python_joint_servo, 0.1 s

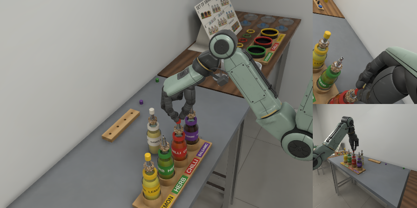R joints -7 -3 141 20 -104 -22, 435 127 222, 2 1 -100, 77 64 2, 0, tips 20 46 148, 31 63 149, 8 65 148, -13 49 73. Torso joints 763. Base. Camera -27 702 810, 56 -58 -59, -75 -66 -6
arm.servo_j([-0.117, -0.048, 2.461, 0.353, -1.817, -0.389])
arm.gripper.move(0.000)
arm.move_thumb(0.020, 0.046, 0.148)
arm.move_index(0.031, 0.063, 0.149)
arm.move_middle(0.008, 0.065, 0.148)
arm.move_ring(-0.013, 0.049, 0.073)
torso.move(0.763)
base.move(0.000, 0.000, 0.000)

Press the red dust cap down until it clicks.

arm.servo_j([-0.119, -0.042, 2.451, 0.348, -1.833, -0.385])
arm.move_thumb(0.021, 0.050, 0.147)
arm.move_index(0.030, 0.062, 0.148)
arm.move_middle(0.007, 0.062, 0.148)
torso.move(0.762)
